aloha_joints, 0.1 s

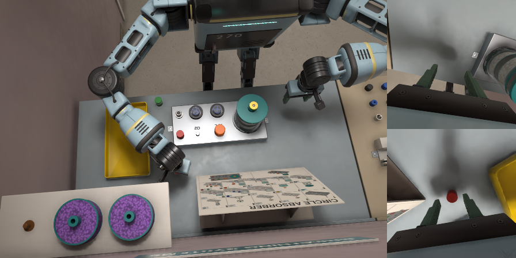R joints 100 46 -90 89 83 -82 63, 539 -282 48, 1 1 -100, -33 -94 -1, 54. L joints 123 48 -105 137 -88 80 -90, 328 181 131, 0 0 -100, 4 -100 0, 65. Torso joints 456. Base. Camera 736 -205 1133, -31 0 -95, 7 100 -2
[2.147, 0.846, -1.827, 2.393, -1.535, 1.404, -1.574, 0.60, 1.749, 0.801, -1.572, 1.551, 1.448, -1.431, 1.095, 0.49, 0.456, 0.000, 0.000, 0.000]

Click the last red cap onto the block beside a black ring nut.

[2.147, 0.846, -1.827, 2.393, -1.535, 1.404, -1.574, 0.60, 1.745, 0.797, -1.573, 1.545, 1.446, -1.430, 1.098, 0.49, 0.456, 0.000, 0.000, 0.000]
